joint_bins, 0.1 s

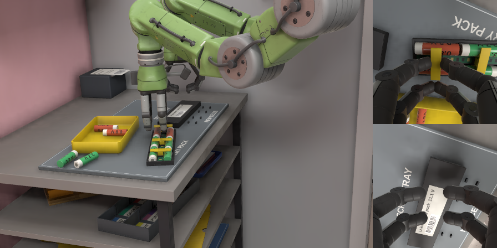R joints 15 -17 54 74 57 -144 -151, 448 -297 62, 0 0 -100, -97 -22 0, 19, tips 18 -17 131, 18 18 131, -18 18 131, -18 -18 131. L joints -35 8 33 67 129 137 86, 460 -67 45, 0 0 -100, -23 97 0, 7, tips 19 12 146, 18 -10 147, -18 -5 146, -18 5 145. Torso joints 785. Base. Camera 117 1002 425, 23 -92 -32, -97 -23 -5

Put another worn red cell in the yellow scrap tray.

128 128 128 128 128 128 128 39 128 128 128 128 128 128 128 128 128 128 128 128 128 128 128 128 128 128 128 0 128 128 128 128 128 128 128 128 128 128 128 128 128 128 128 128
